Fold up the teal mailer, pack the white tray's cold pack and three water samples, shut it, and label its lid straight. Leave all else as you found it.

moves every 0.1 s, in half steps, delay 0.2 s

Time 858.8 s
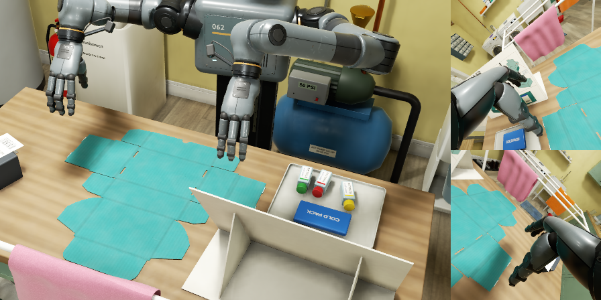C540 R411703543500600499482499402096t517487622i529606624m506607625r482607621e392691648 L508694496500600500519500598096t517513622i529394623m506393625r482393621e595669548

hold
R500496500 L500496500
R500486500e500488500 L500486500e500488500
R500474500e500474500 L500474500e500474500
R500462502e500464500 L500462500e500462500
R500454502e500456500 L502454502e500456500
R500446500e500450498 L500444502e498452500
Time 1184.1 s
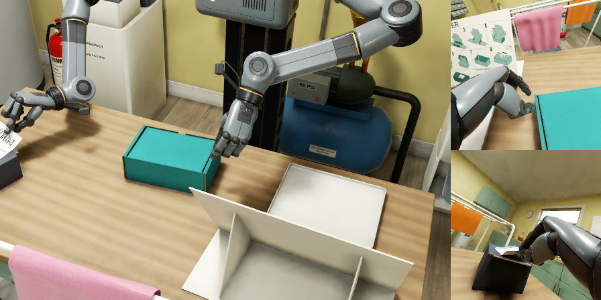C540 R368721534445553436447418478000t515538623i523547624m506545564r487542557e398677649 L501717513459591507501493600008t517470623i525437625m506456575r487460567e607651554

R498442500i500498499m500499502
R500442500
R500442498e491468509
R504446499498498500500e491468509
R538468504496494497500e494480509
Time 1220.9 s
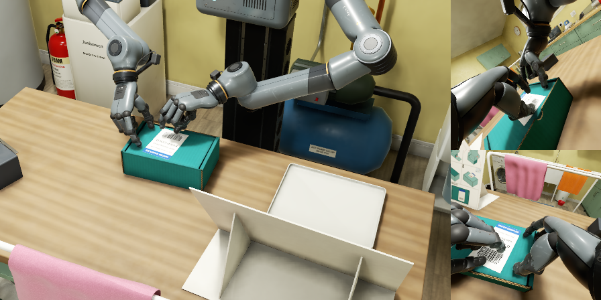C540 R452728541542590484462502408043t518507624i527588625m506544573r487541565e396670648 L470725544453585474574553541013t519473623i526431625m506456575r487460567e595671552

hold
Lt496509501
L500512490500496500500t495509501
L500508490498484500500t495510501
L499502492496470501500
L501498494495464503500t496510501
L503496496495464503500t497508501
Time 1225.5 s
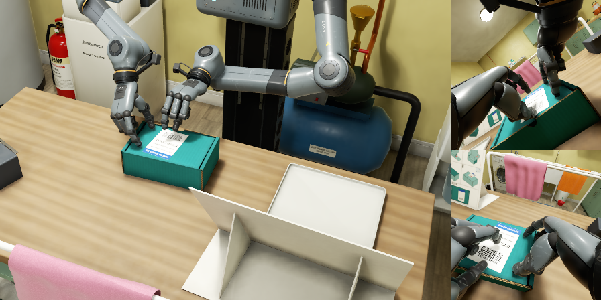C540 R452728541542590484461502408044t518506624i527589625m506544573r487541565e396670648 L471723544477579444530561574022t518482624i526431625m506456575r487460567e574692558

L495498491t503490499
Lt499495499
Lt497500500
hold
Lt498502500
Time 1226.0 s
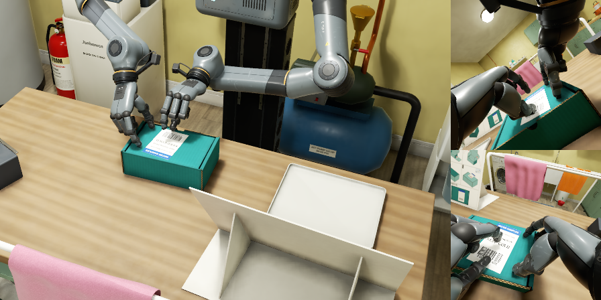C540 R452728540542589484461501408045t518505624i527588625m506544573r487541565e396670648 L470723543477579443530562573014t520474624i526431625m506456575r487460567e574692557

hold
L498502498t499501500
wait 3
L504502503489502504500
L511502510478506509500
L513502510476508510500
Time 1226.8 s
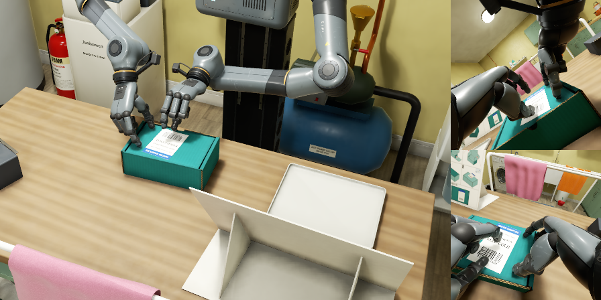C540 R452728540542589484461501408045t518505624i527588625m506544573r487541565e396670648 L470722543476579443529562573017t517477624i526431625m506456575r487460567e574692558

L513504510476508512500
L511508510478506511500
L509510507480504509500e500500500
L505512505
L502514500
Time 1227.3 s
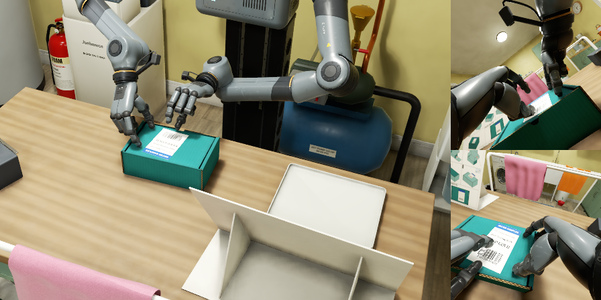C540 R452728541542589484461501408045t518505624i527588625m506544573r487541565e396670648 L473722546466562429526579556017t517477624i526431625m506456575r487460567e576693558

L500512498500500500500
L499506496
L499502496
hold
hold
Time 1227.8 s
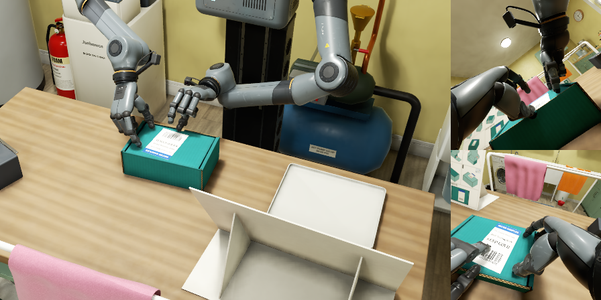C540 R452728540542589484461501408045t518505624i527588625m506544573r487541565e396670648 L474724547464557426525582551017t517476624i526431625m506456575r487460567e576693559

L499504496
L499506496
L499508496
L499510496
L497510493
L498508489t500503500
L496506487t500505500
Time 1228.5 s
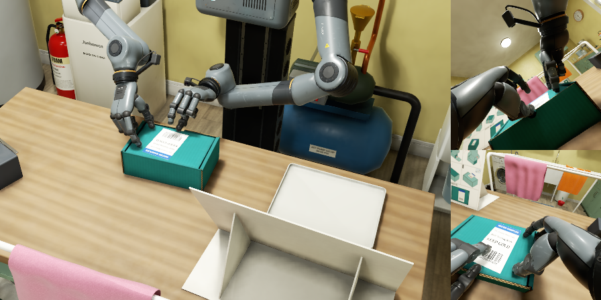C540 R452728541542589484461501408044t518505624i527588625m506544573r487541565e396670648 L474724547464557426525582552014t517474623i526431625m506456575r487460567e576693559

L496506487
L496508487t500506501
L496508487t500506501
L494508485t500507501
L495510483t500507502
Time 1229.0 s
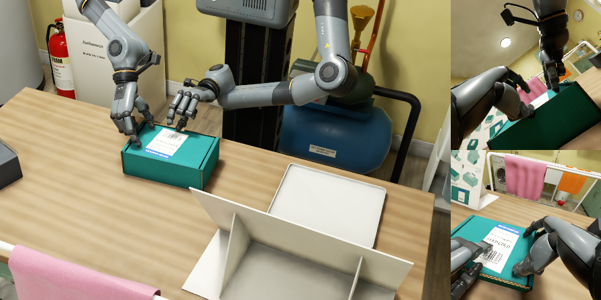C540 R452728541542589484461501408044t518505624i527588625m506544573r487541565e396670648 L474724547464557427525582552014t517474623i526431625m506456575r487460567e576693559

L495510483
hold
Lt501506501
hold
hold
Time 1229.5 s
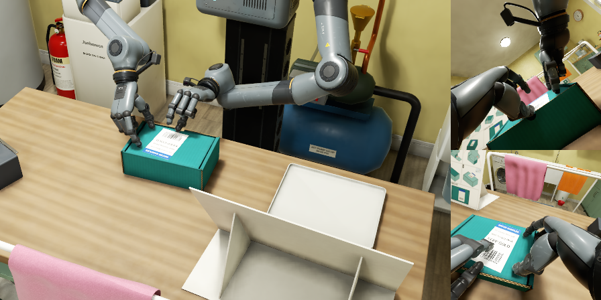C540 R452728541542590484461502408044t518506624i527589625m506544573r487541565e396670648 L473724546464558427525582552016t516476623i526431625m506456575r487460567e576693559

L497512483
L497508483
L496506485
L496506485t501505501
L496504485t501504501
L496502485t501503501
L496502487t501501500
L496502487t501499500
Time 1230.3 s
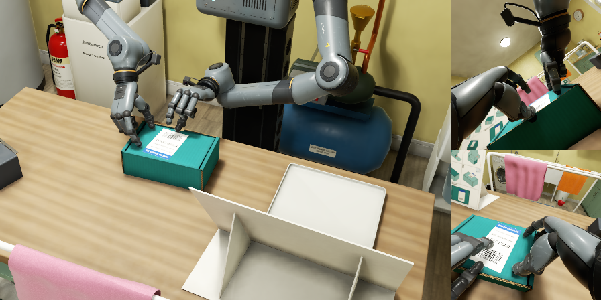C540 R452728541542590484461501408044t518506624i527589625m506544573r487541565e396670648 L473723546464558427525582552020t517480624i526431625m506456575r487460567e576693559

L496502487t501498500
L496500487t501496500
Lt501494499
Lt501492499
Lt501490499
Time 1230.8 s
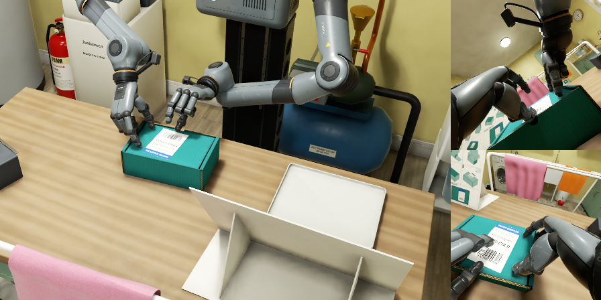C540 R452728541542589484461501408044t518506624i527588625m506544573r487541565e396670648 L473722545464558427525582552024t517484625i526431625m506456575r487460567e576692558

Lt501489499
Lt501488498
Lt501487498
Lt501486498
L497502491t500499500
L497498493t499504501
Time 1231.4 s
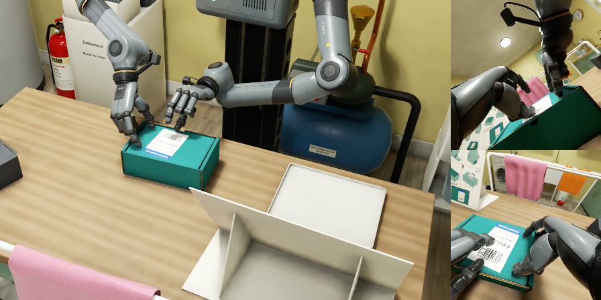C540 R452728541542589484461501408044t518505624i527588625m506544573r487541565e396670648 L473722545464558427525582552015t517475623i526431625m506456575r487460567e576692558

L497498491t499506501
L497498491
L496498489t500502500
L496498489
L496500489
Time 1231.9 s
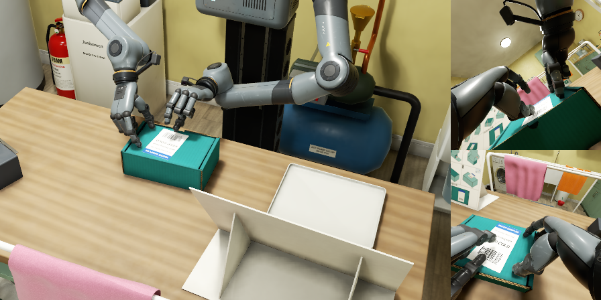C540 R452728540542589484461501408045t518505624i527588625m506544573r487541565e396670648 L472721543464557426525582552016t517476624i526431625m506456575r487460567e576692558

L496500489
L496498489
L497498491
L497500493
hold
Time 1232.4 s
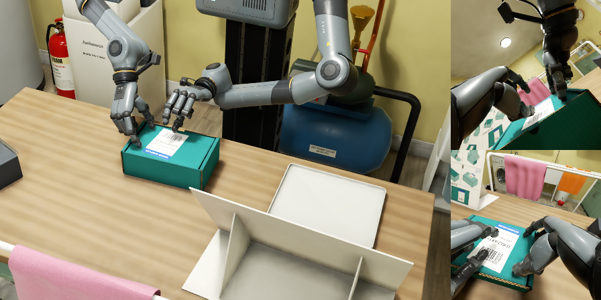C540 R452728540542589484461501408045t518505624i527588625m506544573r487541565e396670648 L471720541464557426525582552017t517476623i526431625m506456575r487460567e576691557

hold
hold
L522506503500504500500
L541508509498508500500
L545512511
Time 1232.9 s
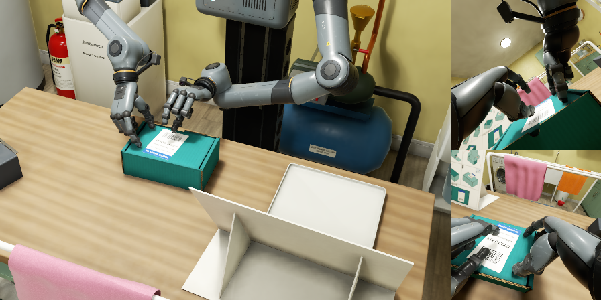C540 R452728540542589484461501408045t518505624i527588625m506544573r487541565e396670648 L471720541464557426525582551017t517476623i526431625m506456575r487460567e576691557

L537514508500504500500
L522518503500504500500
L508518499
L500512498
hold
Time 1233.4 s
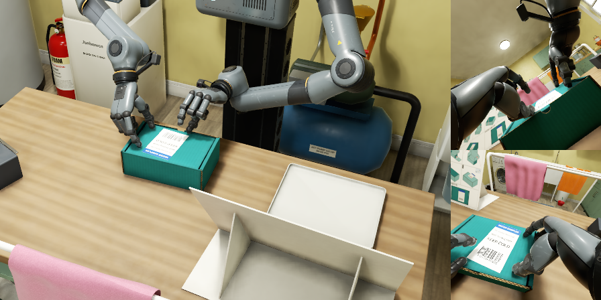C540 R452728540542589484461501408045t518505624i527588625m506544573r487541565e396670648 L481723544460556428527583549017t517476623i526431625m506456575r487460567e585689558

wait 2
L499504496t500503501
L499506496
L497506493
L495506491t500504500
L496504489t501505500
L496504489
L496506487t501506501
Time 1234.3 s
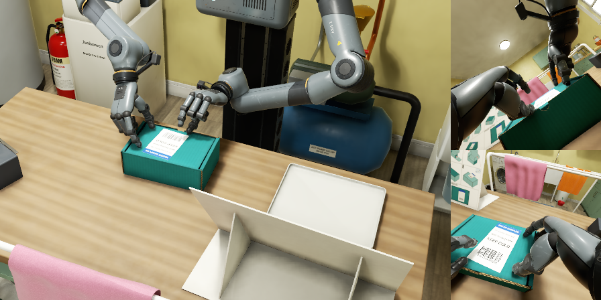C540 R452728540542589484461501408044t518505624i527588625m506544573r487541565e396670648 L481724544460556428528583549014t517474623i526431625m506456575r487460567e585689558

L496506487
L496504487t500506501
L496506487
L496506487
hold
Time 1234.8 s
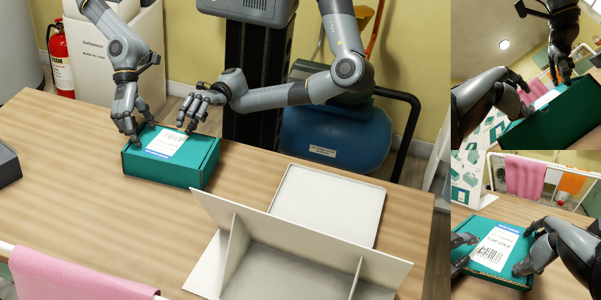C540 R452728541542589484461501408044t518506624i527589625m506544573r487541565e396670648 L480724543460556428528583549016t517476623i526431625m506456575r487460567e585689558

hold
hold
Lt500503501
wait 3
L498506488t500502500
L498504489
L496502489
Lt499501500
L498502489
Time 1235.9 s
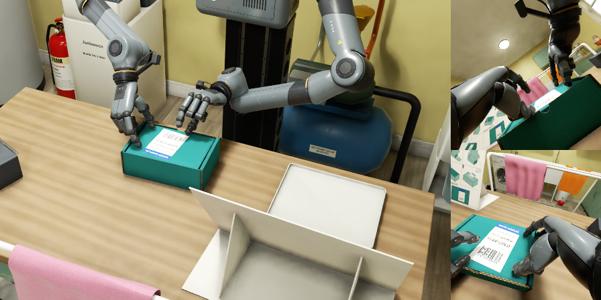C540 R452728541542589484461501408044t518506624i527589625m506544573r487541565e396670648 L480723543460557428528582550018t517478624i526431625m506456575r487460567e585689558

L498500489
L498498489t499499500
L497496491t499498500
L497496493t500497500
L497494495
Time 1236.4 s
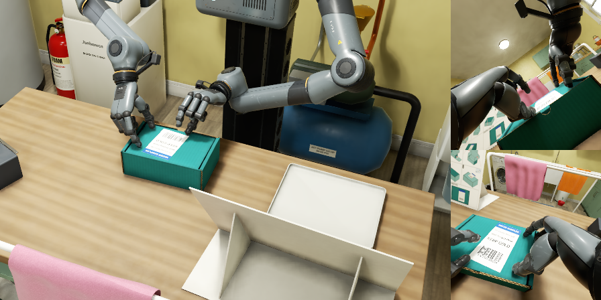C540 R452728541542589484461501408044t518506624i527589625m506544573r487541565e396670648 L480723542460557428528582549020t517480624i526431625m506456575r487460567e585689558

L497494493
L495496493
L495498493
L497496493
L497498493
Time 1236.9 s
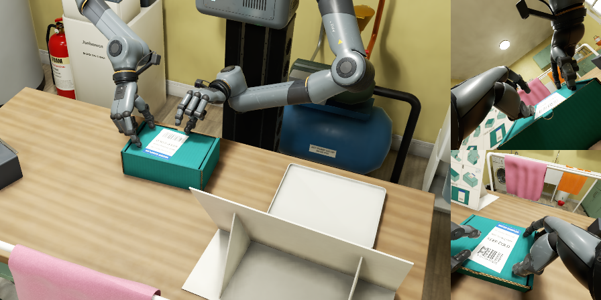C540 R452728540542589484461501408045t518505624i527588625m506544573r487541565e396670648 L479721541460556428527583549017t516477624i526431625m506456575r487460567e585688557

hold
L499502496
hold
hold
R500528502 L487506508507508495500
R500530502 L473510520513516492500
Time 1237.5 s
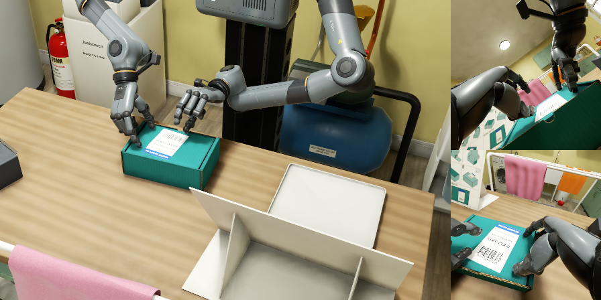C540 R452728540542589484461501408045t518505624i527588625m506544573r487541565e396670648 L479720541460556428527583549017t516477624i526431625m506456575r487460567e585688557

L472514522513516494500
L477516515509512495500
L487516506
L494516499
R502530502
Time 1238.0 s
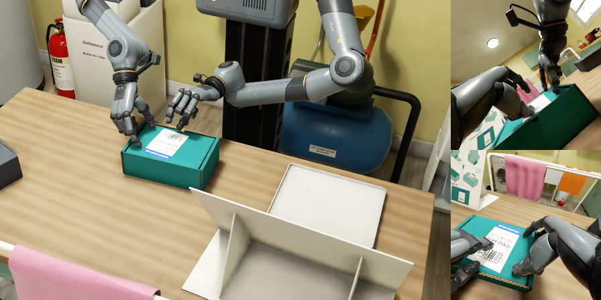C540 R452728540542589484462501408045t519505624i527588625m506544573r487541565e396670648 L473723546456564437537577552017t516477624i526431625m506456575r487460567e584687557

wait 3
L497506493t501502500
L497506491
L496506489e497496495
L496506487t500503500e495494493
L496506487t500504500
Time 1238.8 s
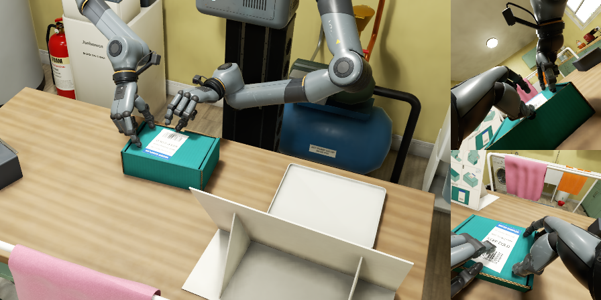C540 R452728540542589484461501408045t519505624i527588625m506544573r487541565e396670648 L473724546455564437537577552015t517475623i526431625m506456575r487460567e584688557

L496508487
L494510485
L495512483t499503501
L493512481t499503501
L493514479
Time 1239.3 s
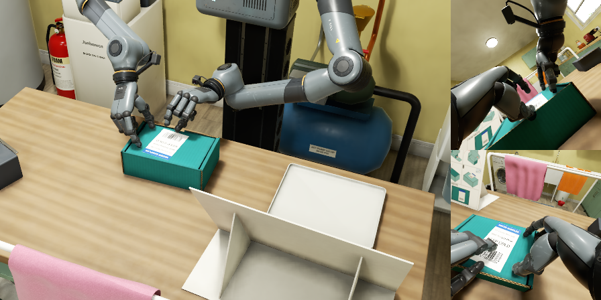C540 R452728541542589484461501408044t519506624i527589625m506544573r487541565e396670648 L473724546455564437537577552016t517476623i526431625m506456575r487460567e583687556

L494516477t499503501
L492518474500498500500
L492520472
R500530498 L492520476
L493516481t500506502
